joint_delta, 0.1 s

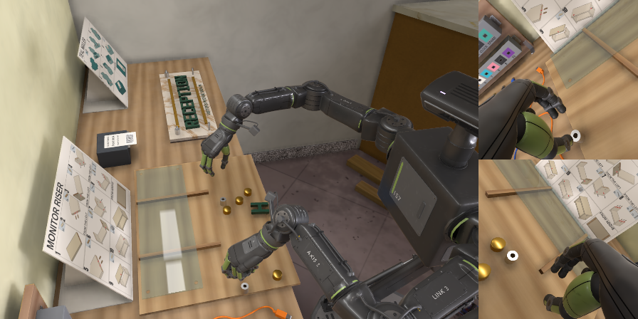R joints 84 65 -76 85 90 -61 -6, 557 -370 95, -1 1 -100, 90 43 0, 32, tips 15 23 125, 23 71 126, 7 71 125, -10 40 66, -21 39 60. L joints 83 23 -77 95 50 -87 69, 556 32 95, 0 -1 -100, -100 0 0, 32, tips 15 -23 125, 24 -71 126, 7 -70 126, -10 -40 66, -21 -39 59. Torso joints 330. Base. Camera 698 617 984, -16 -74 -65, -98 20 1

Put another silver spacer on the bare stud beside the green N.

R496483489573419511644499t500500500i500500500m500500500r500500500l500500500 L498490498493495500504499t500500500i500500500m500500500r500500500l500500500 B500500500
